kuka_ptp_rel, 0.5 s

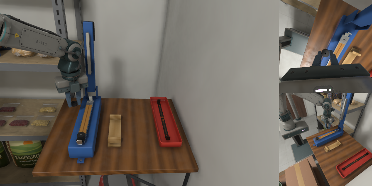R joints -15 33 36 92 -18 61 -62, 465 353 116, -3 4 -100, 89 46 -1, 26. Torso joints 469. Base. Camera 636 -307 575, 12 84 -53, 99 -10 7

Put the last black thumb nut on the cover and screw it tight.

PTP_REL {A1 -4.82, A2 11.41, A3 1.58, A4 -18.66, A5 -4.99, A6 9.13, A7 -14.90}
GRIP(17.9)
